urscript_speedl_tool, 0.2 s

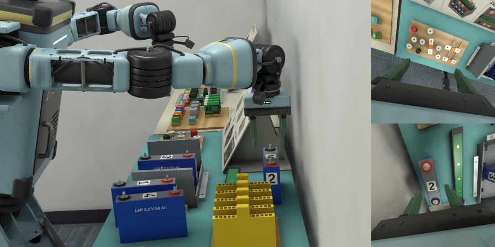R 168 435 1376, -1 100 1, -99 -1 11, 56. L -90 368 1807, 0 100 1, 1 1 -100, 110. Base. Camera 572, -2 26 97, 100 9 0

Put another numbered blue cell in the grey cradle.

speedl(in_tool([-0.002, -0.004, 0.010, 0.00, 0.00, 0.00]), a=5) # right
rq_move(125) # right
speedl(in_tool([0.000, 0.000, 0.000, 0.00, 0.00, 0.00]), a=5) # left
rq_move(0) # left
set_base([0.000, 0.000, 0.00])
